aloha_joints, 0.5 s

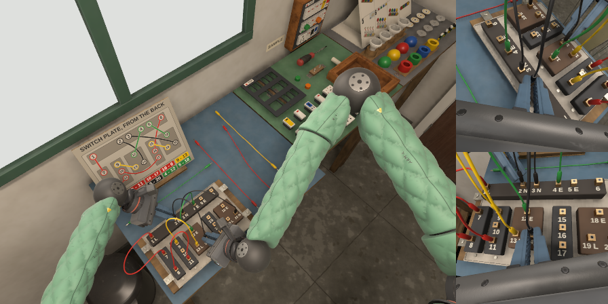R joints 103 19 -114 129 -140 77 108, 628 100 72, 69 18 -70, 26 -97 0, 7. L joints 92 43 -102 90 -43 80 -96, 759 144 72, -50 -50 -70, -71 71 0, 7. Torso joints 581. Base. Camera 394 245 1028, 38 -35 -86, -66 -75 2
[1.612, 0.742, -1.788, 1.574, -0.746, 1.405, -1.684, 0.06, 1.801, 0.339, -1.981, 2.259, -2.439, 1.338, 1.891, 0.07, 0.581, 0.000, 0.000, 0.000]

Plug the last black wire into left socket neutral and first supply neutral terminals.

[1.596, 0.739, -1.790, 1.569, -0.758, 1.394, -1.692, 0.00, 1.779, 0.335, -1.991, 2.247, -2.460, 1.333, 1.891, 0.00, 0.580, 0.000, 0.000, 0.000]
